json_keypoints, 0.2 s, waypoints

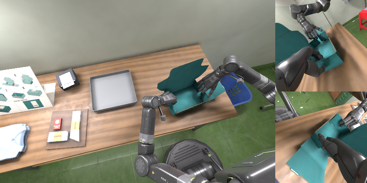R 488 -157 67, 11 -26 -96, -18 94 -28, 0, tips 65 96 79, 23 80 105, 5 84 111, -13 78 105, -32 69 91. L 478 120 51, 2 -24 -97, -9 97 -24, 13, tips 15 -34 123, 24 -62 125, 6 -63 124, -10 -41 60, -22 -40 55. Base. Camera 245 412 910, 41 -14 -90, -36 -93 -3
{"right": {"points": [475.6, -125.9, 182.5, 490.3, -166.7, 70.2, 486.6, -147.9, 64.6], "thumb": [64.6, 95.8, 79.4], "index": [22.5, 79.8, 104.9], "middle": [5.1, 84.4, 111.4], "ring": [-13.1, 78.1, 105.4], "little": [-31.7, 68.5, 91.2]}, "left": {"points": [476.0, 149.0, 167.8, 477.0, 136.4, 47.4, 479.9, 104.4, 55.3], "thumb": [14.9, -34.5, 122.9], "index": [23.7, -61.8, 124.8], "middle": [6.2, -63.3, 124.5], "ring": [-9.6, -41.1, 60.4], "little": [-21.6, -39.9, 54.6]}, "base": [0.0, 0.0, 0.000]}

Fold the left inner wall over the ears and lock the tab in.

{"right": {"points": [476.9, -124.9, 181.2, 491.0, -166.7, 69.1, 487.4, -147.9, 63.4], "thumb": [64.7, 95.8, 79.4], "index": [23.5, 81.3, 105.6], "middle": [5.2, 84.3, 111.4], "ring": [-13.4, 77.7, 106.5], "little": [-31.8, 68.3, 91.2]}, "left": {"points": [476.0, 154.0, 164.5, 477.6, 130.0, 46.5, 479.3, 110.8, 52.1], "thumb": [17.0, -54.9, 115.4], "index": [22.4, -51.1, 120.8], "middle": [5.7, -51.8, 119.9], "ring": [-9.6, -42.1, 59.4], "little": [-21.3, -39.9, 54.9]}, "base": [-0.1, 0.1, 0.001]}
